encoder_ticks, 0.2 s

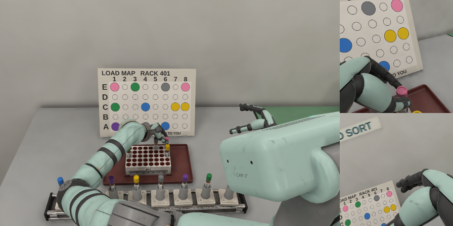R joints 49 15 -30 137 45 -106 136, 412 46 392, 30 88 -37, 95 -26 16, 81, tips 13 -10 103, 18 89 104, 3 90 105. L joints 32 50 -25 84 80 -49 55, 587 269 104, 13 -64 -76, -98 -20 0, 8, tips 12 -26 105, 13 -55 105, 6 -37 54. Torso joints 326. Camera -219 154 883, 78 10 -62, 17 -98 5
2610,2217,1712,3601,2562,848,3593,81,13,-10,103,18,89,104,3,90,105,2413,2619,1763,3006,2958,1491,2669,8,12,-26,105,13,-55,105,6,-37,54,326

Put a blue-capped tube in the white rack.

2610,2217,1712,3602,2563,847,3594,81,13,-10,103,18,89,104,3,90,105,2425,2643,1768,3036,2967,1463,2710,22,12,-15,105,13,-64,105,6,-37,59,326
